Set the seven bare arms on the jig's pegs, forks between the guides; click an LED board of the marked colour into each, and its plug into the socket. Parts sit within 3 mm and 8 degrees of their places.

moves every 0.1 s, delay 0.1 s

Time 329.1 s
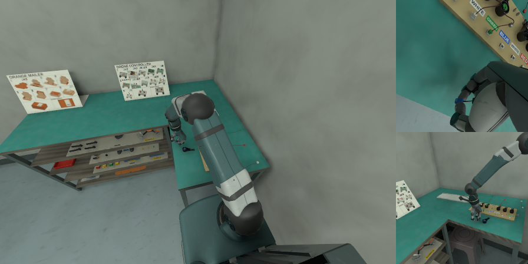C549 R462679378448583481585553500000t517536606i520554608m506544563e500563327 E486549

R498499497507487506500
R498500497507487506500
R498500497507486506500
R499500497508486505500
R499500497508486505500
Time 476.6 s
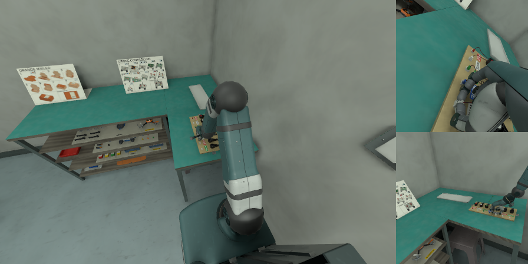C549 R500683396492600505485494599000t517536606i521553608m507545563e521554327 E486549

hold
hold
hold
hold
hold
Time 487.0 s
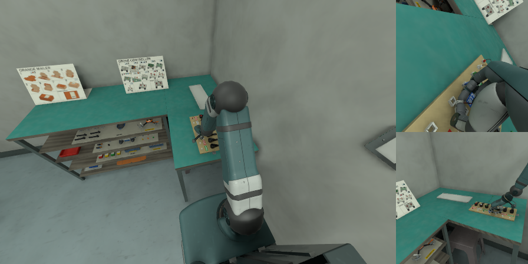C549 R502682398512599509459497591000t517536606i519554608m507545563e521554327 E486549

R501499499498509506500
R500500499498508506500
R499500499499508506500
R500500499499508506500
hold
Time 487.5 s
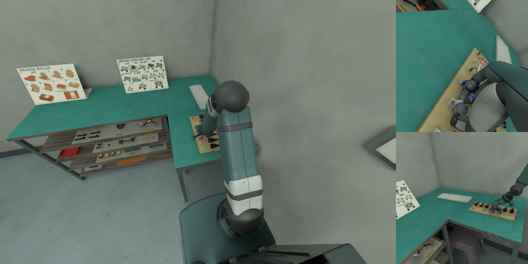C549 R502682397501600503475497597000t517536606i519554607m507545563e522553326 E486549

hold
R500500500500500500500
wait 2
R499501500
R499502500
R499503500
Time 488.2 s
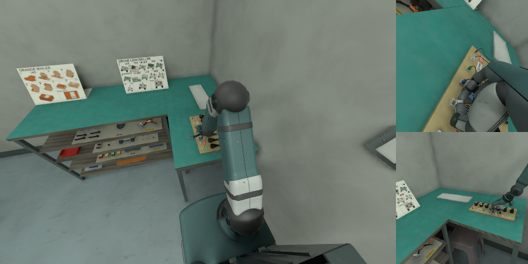C549 R502682397499600503478497598000t517536606i519554607m507545563e522554327 E486549

R499503500
R499502499
R499501499
R499500500
hold
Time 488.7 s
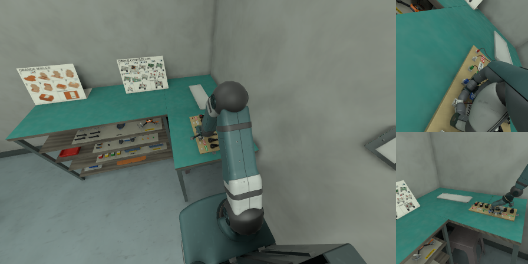C549 R501683396499600503478497597000t517536606i519554607m507545563e522554327 E486549

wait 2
Rt500503499i500497499
Rt500500499i500499500
Rt500498500i500502500
Rt500496500i500504500
Rt500495501i500505499
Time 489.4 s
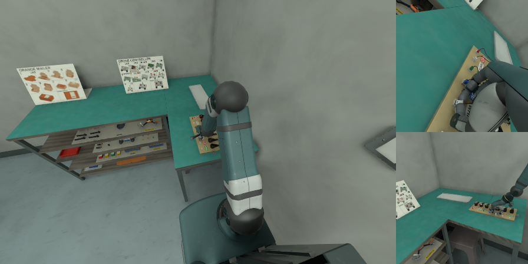C549 R501683397499600503478497597001t517534606i519555608m507545563e522554327 E486549

Rt500497500i499505500m500500501
Rt501500500i499504500m500499505
Rm500498507
Rm500498508
Ri500501500m500500506
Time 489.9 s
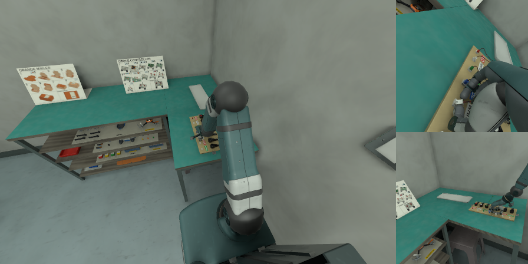C549 R501683397499600503478497597005t517532606i518561607m507544567e522554327 E486549

hold
Rm500501502
hold
hold
R495496499500499500500t500498500i499502500
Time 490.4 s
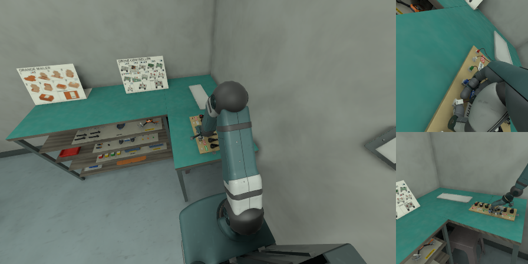C549 R501683397499600503478497597005t518532606i518562607m507544573e522554327 E486549

R491491498
R492484497500499500500
R496478497500499500500
R500477498m499500501
R501481498
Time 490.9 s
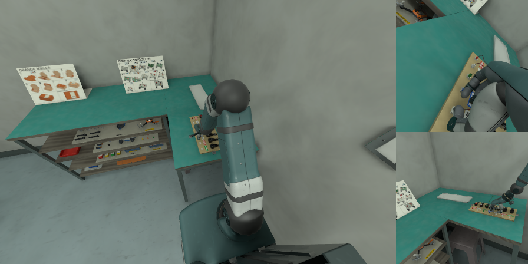C549 R499676395498600503476497597008t518530606i518564608m507544574e522549321 E486549

R501489499
R501496500
hold
hold
R499496500499496497500
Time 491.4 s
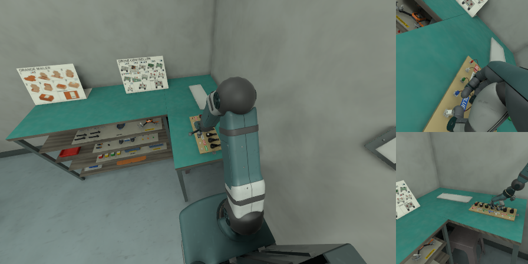C549 R499672395499600503476497597008t518530606i518564608m506544574e523547319 E486549

R497493501498492494500
R497492501498490492500
R497493501498490493500
R498495501499494495500
hold
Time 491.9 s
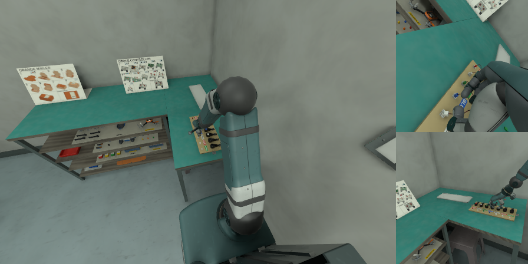C549 R498669395508600501464502593008t518530606i518564608m506544574e522546317 E486549

hold
R500500500500500500500
Rt500497504i499504506
Rt500486514i497517515
Rt502470518i497532517
Rt500467513i498535509
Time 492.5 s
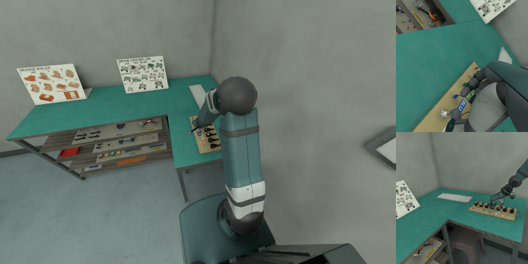C549 R498668395510600500462503592022t518522615i515575619m506544574e522546317 E486549

Rt498471504i501523501
Rt496484499i501510498
Ri501503499
hold
Rt500509501i500495501
Rt500511501i500483501
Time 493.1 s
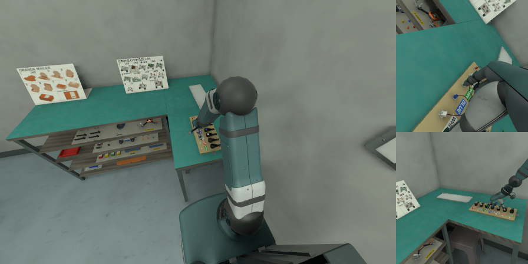C549 R498668395510600500462503592071t515488623i515605624m506544574e522546317 E486549

Rt500515501
Rt500512500i500487500
Rt500512500i500487500
Rt500513500i500486501
Rt500512500i500487500
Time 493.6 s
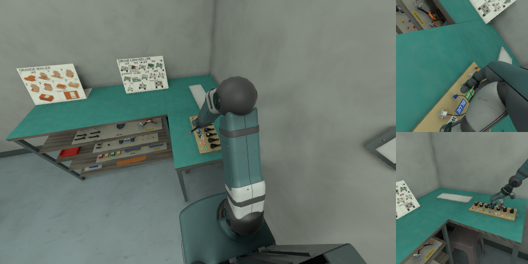C549 R498668395510600500462503592036t515510625i515580625m506544574e522546317 E486549

Rt500511500i500488500
Rt500509500i500488500
Rt500509500i500495500
Rt500509500i500495500
Rt501510498i502488497m500500499
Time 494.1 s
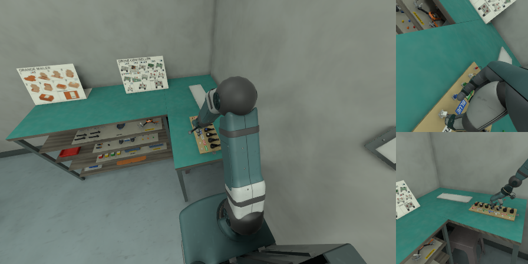C549 R498668395510600500462503592015t515525625i515567626m506544574e522546317 E486549

Rt500503500i500498500m501500500
Rt501511497i501489497m500500499
Rt502521493i503482493m500500497
Rt499499501i499504501m500500501
Rm500500501
